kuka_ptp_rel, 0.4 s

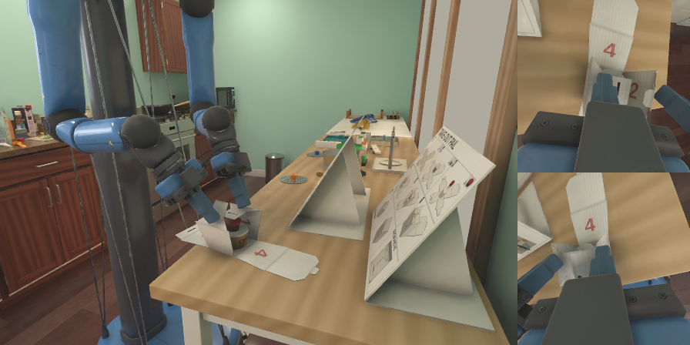R joints 2 -17 114 21 -67 0, 439 -154 104, 50 31 -81, 1 -93 -35, 0. L joints -40 -5 103 -11 -68 46, 440 -42 99, 50 -20 -84, 1 -97 24, 0. Torso joints 837. Base. Camera 870 -608 376, -54 80 -27, 83 56 -2

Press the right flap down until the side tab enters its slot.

R: PTP_REL {A1 -4.25, A2 -0.02, A3 1.36, A4 -2.44, A5 0.14, A6 4.80}
R: GRIP(0.4)
L: GRIP(4.4)
